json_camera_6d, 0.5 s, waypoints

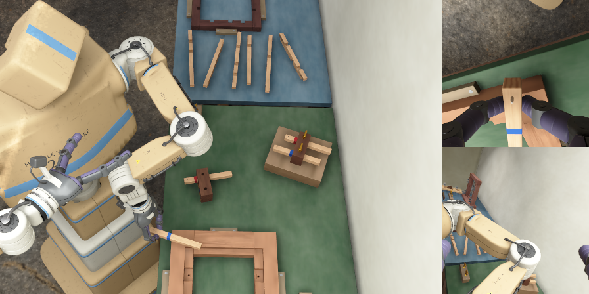R -250 0 1029, 54 -65 53, 81 25 -53, 126, tips 0 -74 146, 0 74 147. L -186 249 1473, 20 62 76, 30 -78 55, 10, tips 0 11 144, 0 -15 145. Base. Camera 1495, 3 -52 -85
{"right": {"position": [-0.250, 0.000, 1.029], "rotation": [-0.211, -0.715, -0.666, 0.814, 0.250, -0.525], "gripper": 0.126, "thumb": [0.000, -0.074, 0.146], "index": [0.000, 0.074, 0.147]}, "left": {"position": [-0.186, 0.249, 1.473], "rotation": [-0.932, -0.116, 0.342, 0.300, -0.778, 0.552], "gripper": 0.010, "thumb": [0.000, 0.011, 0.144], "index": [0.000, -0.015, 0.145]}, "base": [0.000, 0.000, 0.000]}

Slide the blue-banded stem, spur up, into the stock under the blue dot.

{"right": {"position": [-0.250, 0.001, 1.028], "rotation": [-0.211, -0.715, -0.667, 0.813, 0.250, -0.525], "gripper": 0.126, "thumb": [0.000, -0.074, 0.146], "index": [0.000, 0.074, 0.147]}, "left": {"position": [-0.186, 0.249, 1.473], "rotation": [-0.932, -0.115, 0.343, 0.299, -0.779, 0.552], "gripper": 0.000, "thumb": [0.000, -0.017, 0.127], "index": [0.000, 0.030, 0.114]}, "base": [-0.032, -0.040, 0.280]}
